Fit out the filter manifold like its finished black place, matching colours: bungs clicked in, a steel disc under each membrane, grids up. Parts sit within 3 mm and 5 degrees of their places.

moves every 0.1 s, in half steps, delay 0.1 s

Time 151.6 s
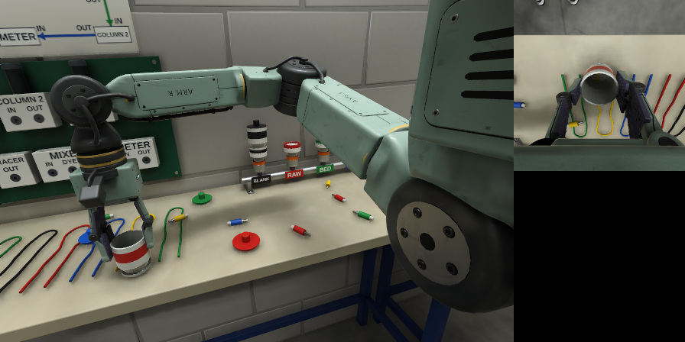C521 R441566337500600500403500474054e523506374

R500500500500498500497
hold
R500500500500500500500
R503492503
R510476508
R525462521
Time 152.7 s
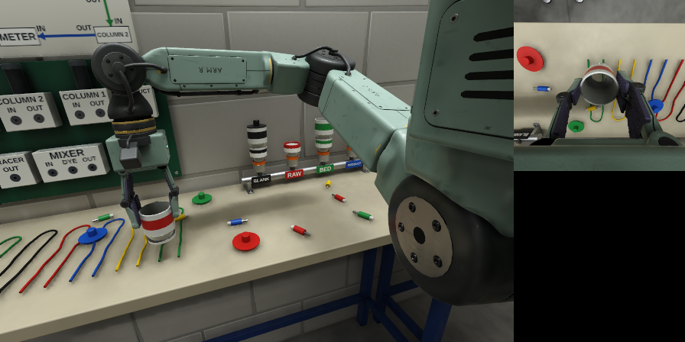C521 R456554350499600500403499474054e544503377

R581470567
R581470567
R581472567
R583472568
R583470568e575500483
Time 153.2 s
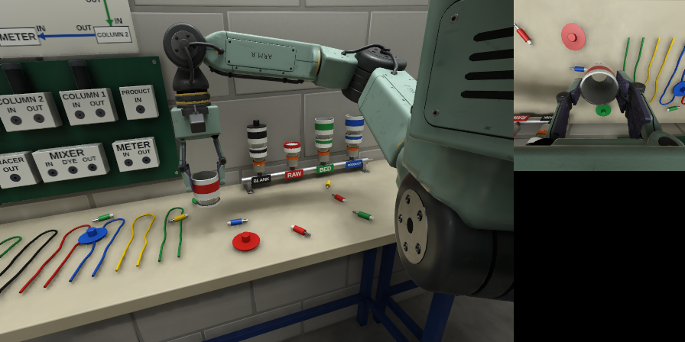C521 R477547367499600500403499474054e567505376

R581470567
R579470567
R581472567
R580472569e556486470
R580470569e553470463
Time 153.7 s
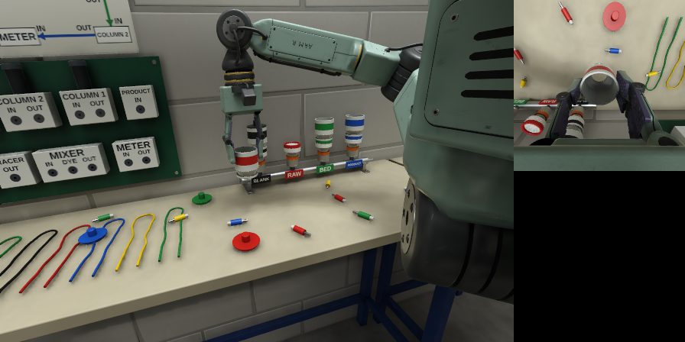C521 R498539385499600500403499474054e585505370

R578470568e542478470
R576470570
R576472576
R571472577
R563472582
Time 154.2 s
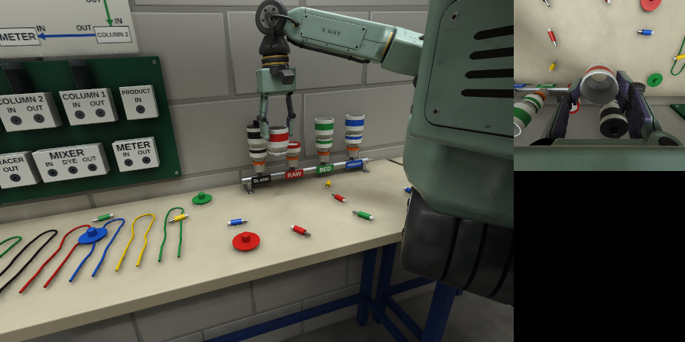C521 R518531404499600499403499474054e593503365

R550472589
R532478587
R514488577
R501500555
R496508532
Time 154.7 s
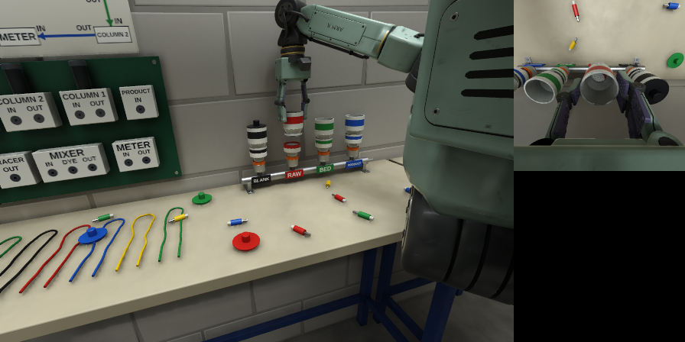C521 R528526425499600499403499474054e586502368

R497512516
hold
hold
hold
hold
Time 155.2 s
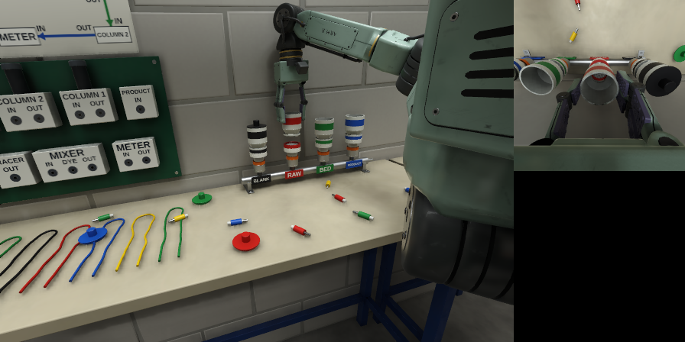C521 R527528428500600500403500474054e585503369

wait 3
R500512500
R500524500
R500530500
R500526500
R498520499
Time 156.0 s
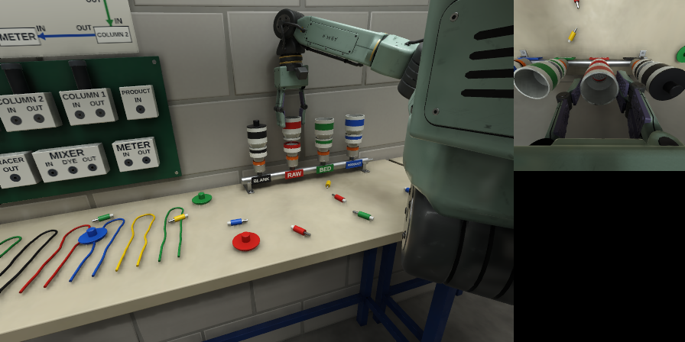C521 R527532428500600500403500474054e587505369

R500514500
R500508500
hold
hold
R500500500500500500529
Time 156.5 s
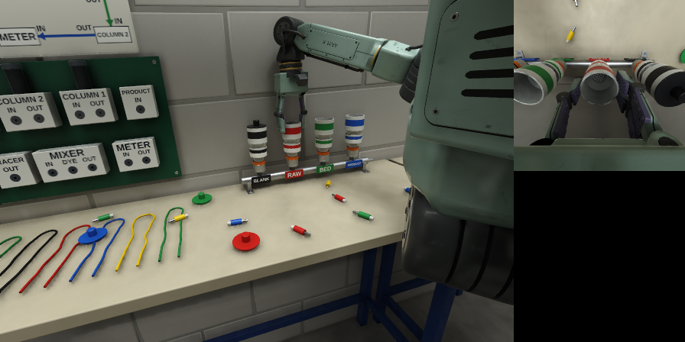C521 R527535428500600500403500474054e588506369

hold
hold
hold
hold
hold
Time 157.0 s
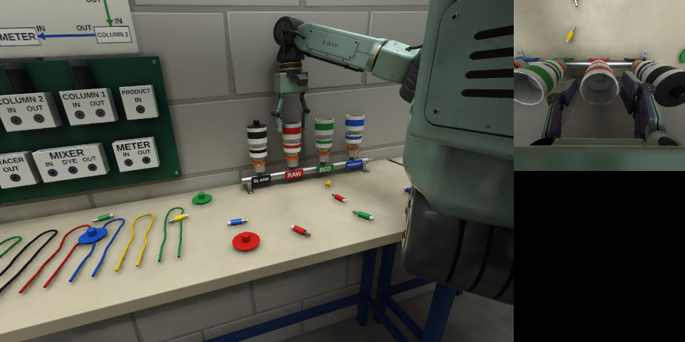C521 R527535428500600500403500474082e588506369

hold
hold
R500480500500500500460
R499458497500500500460
R491432489500500500460
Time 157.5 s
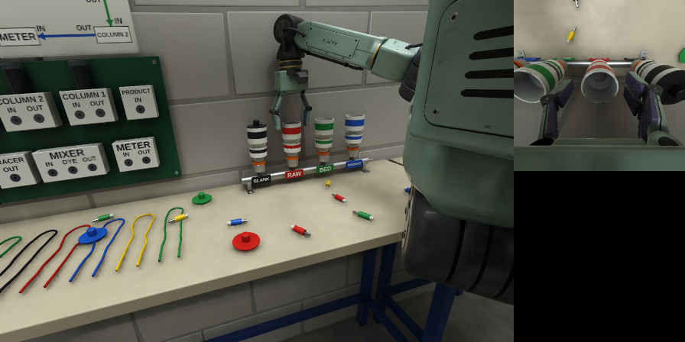C521 R527531428500600500403500474080e586504369

R484420473500500500460
R465436446500500500461
R450468422
R441502411
R438524408
